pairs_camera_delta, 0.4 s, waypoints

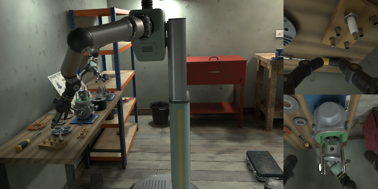R -359 -92 1768, -6 87 -49, 99 -2 -14, 100, tips 0 -60 145, 23 102 129, 0 58 147, -23 103 129. L -451 154 1359, -46 87 17, 1 20 -98, 21, tips 0 20 145, 23 -103 129, 0 -18 147, -23 -103 129. Base. Camera 596, -5 -96 -27

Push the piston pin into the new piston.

R: position x=+0 y=+0 z=+0 rotation rx=-0.1 ry=+0.0 rz=+0.0 grip=+1 thumb thumb_x=+0 thumb_y=+0 thumb_z=+0 index index_x=+0 index_y=+0 index_z=+0 middle middle_x=+0 middle_y=+0 middle_z=+0 ring ring_x=+0 ring_y=+0 ring_z=-1 | L: position x=-2 y=+14 z=-4 rotation rx=+3.3 ry=-6.6 rz=-1.3 grip=+1 thumb thumb_x=+0 thumb_y=+0 thumb_z=+0 index index_x=+0 index_y=+0 index_z=+0 middle middle_x=+0 middle_y=+0 middle_z=+0 ring ring_x=+0 ring_y=+0 ring_z=+0 | base forward=+0 left=+0 turn_left=+0.0
